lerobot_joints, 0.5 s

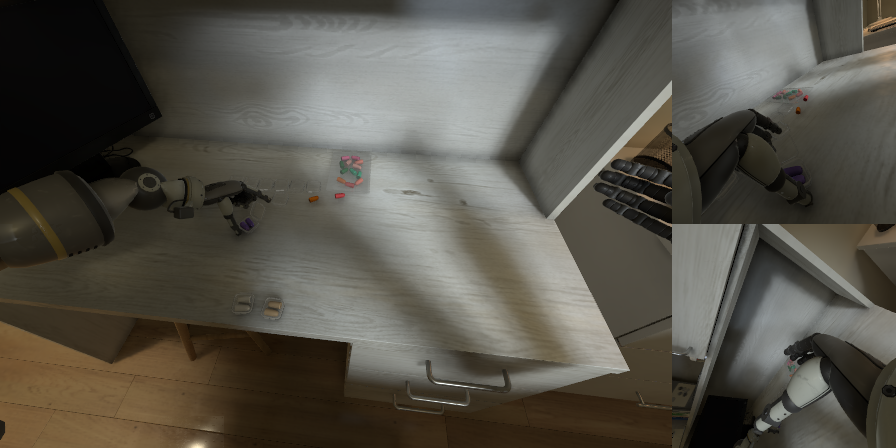R joints 10 38 40 138 -86 56 -94, 524 -264 1050, 31 94 11, 88 -25 -40, 81, tips 13 -10 103, 18 89 104, 3 90 105, -11 90 102, -24 88 86. L joints 73 63 -65 92 112 -30 -26, 668 232 775, -2 -44 -90, -84 49 -22, 57, tips 12 8 104, 12 -87 104, 5 -37 62, -8 -34 55, -18 -33 50. Torso joints 146. Camera 292 9 1230, 63 7 -77, 11 -99 0
{"right_j1.pos": 9.7, "right_j2.pos": 38.3, "right_j3.pos": 40.4, "right_j4.pos": 138.0, "right_j5.pos": -86.2, "right_j6.pos": 55.6, "right_j7.pos": -93.7, "right_grip.pos": 100, "right_thumb_x.pos": 12.5, "right_thumb_y.pos": -10.3, "right_thumb_z.pos": 103.3, "right_index_x.pos": 17.8, "right_index_y.pos": 89.0, "right_index_z.pos": 104.3, "right_middle_x.pos": 3.3, "right_middle_y.pos": 89.6, "right_middle_z.pos": 105.3, "right_ring_x.pos": -10.6, "right_ring_y.pos": 89.9, "right_ring_z.pos": 102.2, "right_little_x.pos": -23.7, "right_little_y.pos": 87.8, "right_little_z.pos": 85.8, "left_j1.pos": 72.8, "left_j2.pos": 62.7, "left_j3.pos": -64.8, "left_j4.pos": 92.3, "left_j5.pos": 112.5, "left_j6.pos": -29.9, "left_j7.pos": -26.2, "left_grip.pos": 71, "left_thumb_x.pos": 12.4, "left_thumb_y.pos": 8.3, "left_thumb_z.pos": 103.6, "left_index_x.pos": 12.5, "left_index_y.pos": -87.0, "left_index_z.pos": 104.2, "left_middle_x.pos": 5.0, "left_middle_y.pos": -36.5, "left_middle_z.pos": 62.0, "left_ring_x.pos": -7.9, "left_ring_y.pos": -33.8, "left_ring_z.pos": 54.9, "left_little_x.pos": -17.8, "left_little_y.pos": -32.7, "left_little_z.pos": 49.9, "t1.pos": 145.5}

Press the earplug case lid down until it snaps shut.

{"right_j1.pos": 9.7, "right_j2.pos": 38.3, "right_j3.pos": 40.4, "right_j4.pos": 138.1, "right_j5.pos": -86.2, "right_j6.pos": 55.6, "right_j7.pos": -93.7, "right_grip.pos": 100, "right_thumb_x.pos": 12.5, "right_thumb_y.pos": -10.3, "right_thumb_z.pos": 103.3, "right_index_x.pos": 17.8, "right_index_y.pos": 89.0, "right_index_z.pos": 104.3, "right_middle_x.pos": 3.3, "right_middle_y.pos": 89.6, "right_middle_z.pos": 105.3, "right_ring_x.pos": -10.6, "right_ring_y.pos": 89.9, "right_ring_z.pos": 102.2, "right_little_x.pos": -23.7, "right_little_y.pos": 87.8, "right_little_z.pos": 85.8, "left_j1.pos": 69.8, "left_j2.pos": 62.8, "left_j3.pos": -62.1, "left_j4.pos": 92.3, "left_j5.pos": 115.9, "left_j6.pos": -28.9, "left_j7.pos": -31.6, "left_grip.pos": 61, "left_thumb_x.pos": 12.4, "left_thumb_y.pos": 1.8, "left_thumb_z.pos": 104.6, "left_index_x.pos": 12.5, "left_index_y.pos": -80.0, "left_index_z.pos": 105.2, "left_middle_x.pos": 5.0, "left_middle_y.pos": -36.6, "left_middle_z.pos": 62.1, "left_ring_x.pos": -7.9, "left_ring_y.pos": -33.8, "left_ring_z.pos": 55.0, "left_little_x.pos": -17.7, "left_little_y.pos": -32.7, "left_little_z.pos": 49.9, "t1.pos": 145.6}
